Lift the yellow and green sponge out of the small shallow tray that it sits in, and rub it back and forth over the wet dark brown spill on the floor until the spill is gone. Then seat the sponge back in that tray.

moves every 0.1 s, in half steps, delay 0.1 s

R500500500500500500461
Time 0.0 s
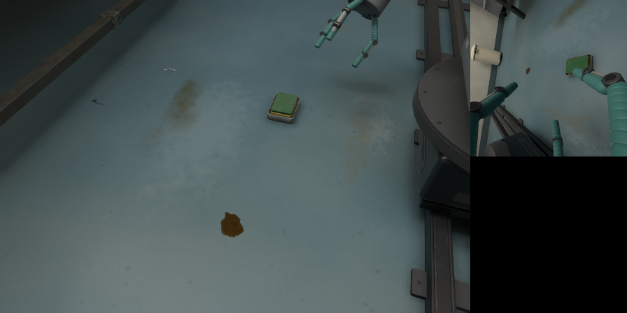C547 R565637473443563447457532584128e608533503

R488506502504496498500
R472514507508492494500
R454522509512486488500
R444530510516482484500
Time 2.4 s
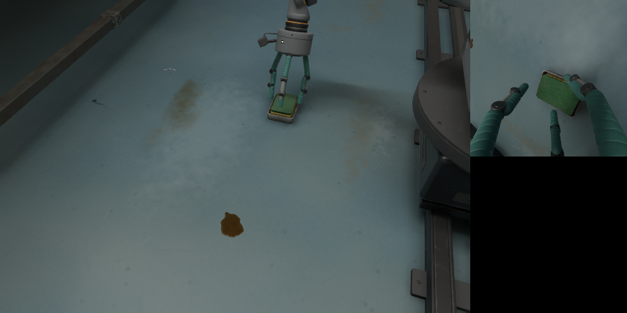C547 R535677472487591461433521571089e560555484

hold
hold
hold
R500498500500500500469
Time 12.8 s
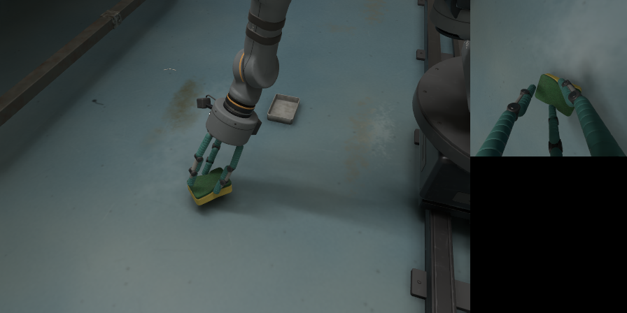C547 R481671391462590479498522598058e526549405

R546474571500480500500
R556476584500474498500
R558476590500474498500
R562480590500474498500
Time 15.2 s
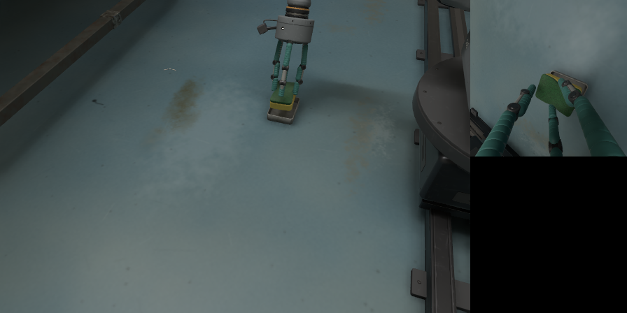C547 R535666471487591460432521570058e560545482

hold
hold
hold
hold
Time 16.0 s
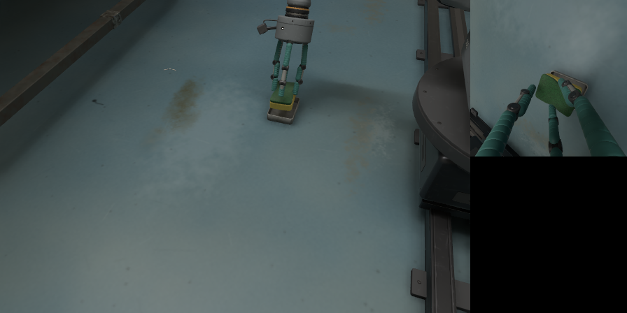C547 R535666471487591460432521570058e560545482

hold
hold
hold
hold
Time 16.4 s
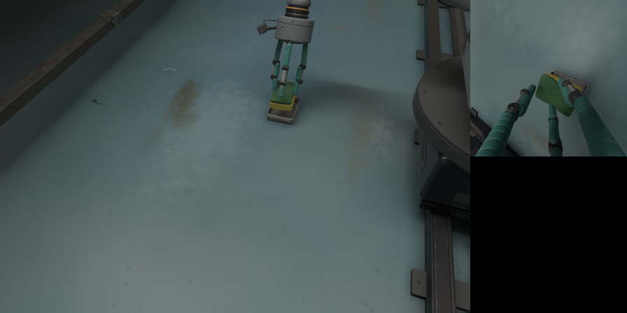C547 R535666471487591460432521570058e560545482

hold
hold
hold
hold
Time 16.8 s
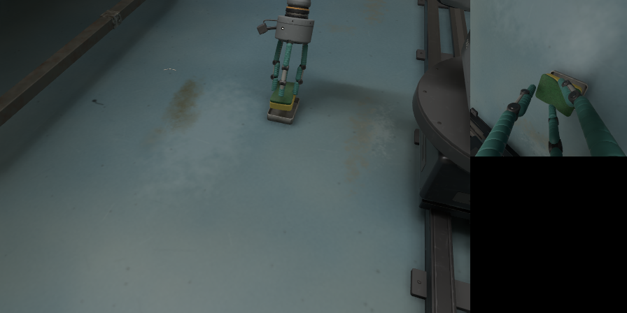C547 R535666471487591460432521570058e560545482

hold
R502516502
R506530506500498500500
R506540504
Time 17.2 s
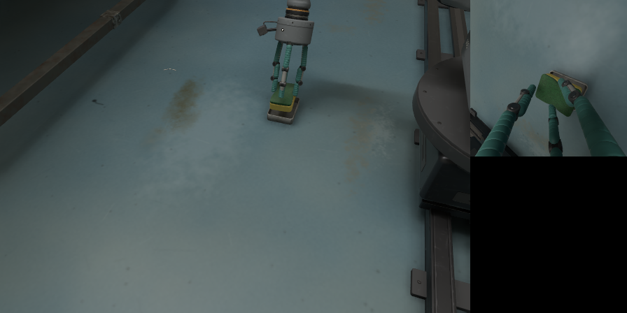C547 R535668471487591460432522570058e560547482

R502542502
R500536500
R500526502
R500514502
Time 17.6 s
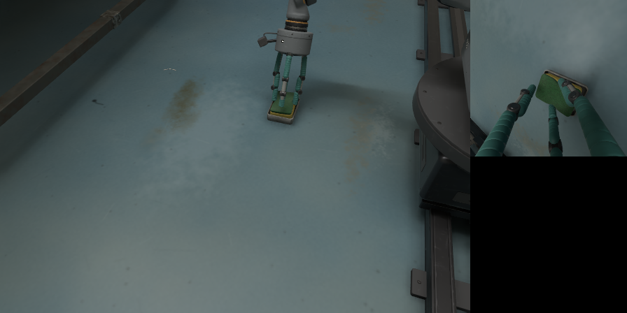C547 R535676471487590459431522569058e559555484

hold
hold
hold
R500500500500500500540
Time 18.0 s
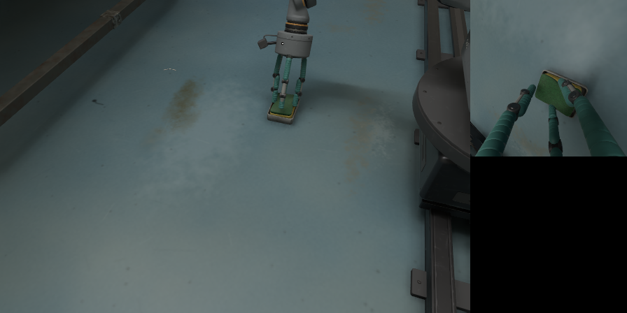C547 R535677471487590459431521570058e559556484

hold
hold
hold
hold
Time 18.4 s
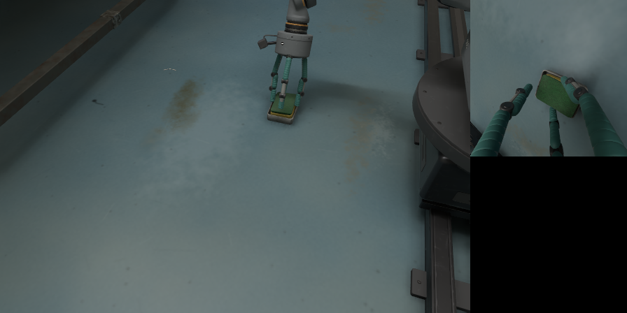C547 R535677471487590459431522569081e559556484

hold
hold
hold
R500496500
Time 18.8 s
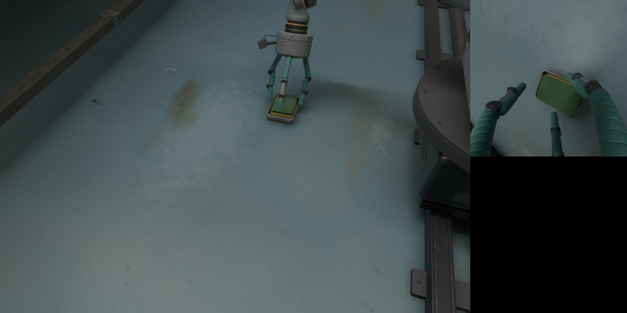C547 R535677471487590459431522569098e559556484

R500478504
R502456508
R506436516
R507424522
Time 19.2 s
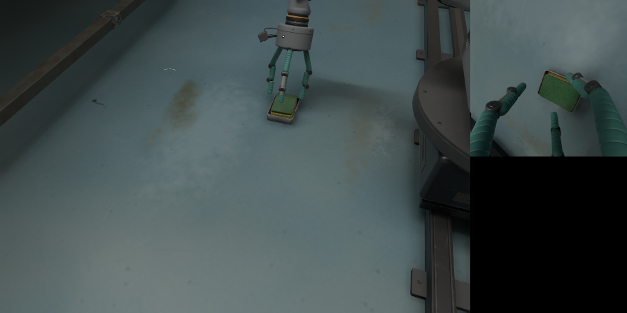C547 R536671473487591460431521570098e560552484

R509420528
R511424530
R509440526
R507458520
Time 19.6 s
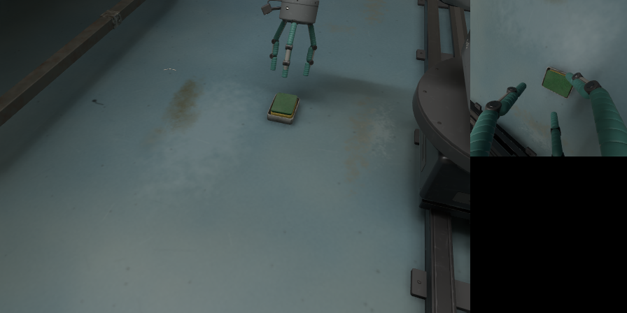C547 R538653479487591460432521570098e567536484

R504478512
hold
R500500498
hold
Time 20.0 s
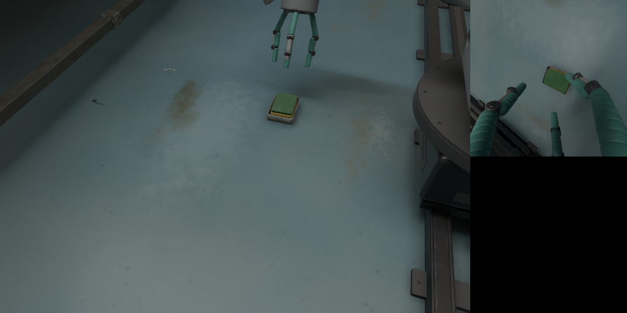C547 R538650481487590459431521570098e568535484

hold
hold
hold
hold
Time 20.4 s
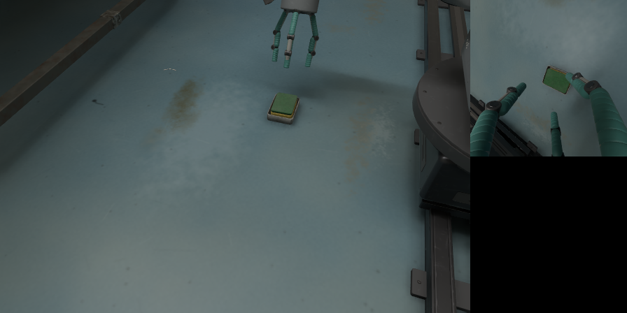C547 R538650481487590459431522569098e568535484

hold
hold
hold
hold
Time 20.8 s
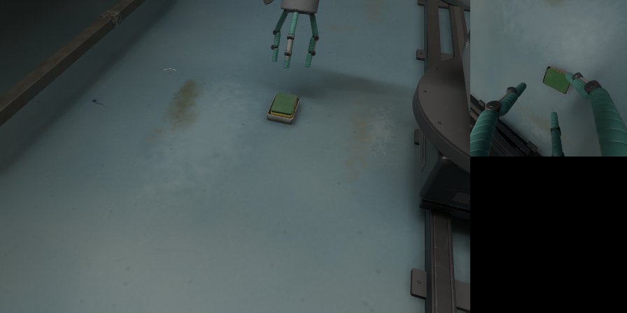C547 R538650481487590459431522569098e568535484

hold
hold
hold
hold
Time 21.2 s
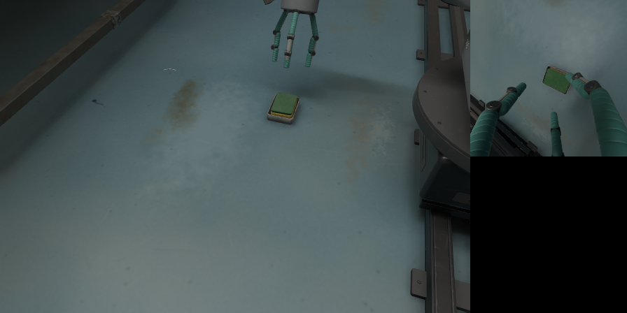C547 R538650481487590459431522569098e568535484

done
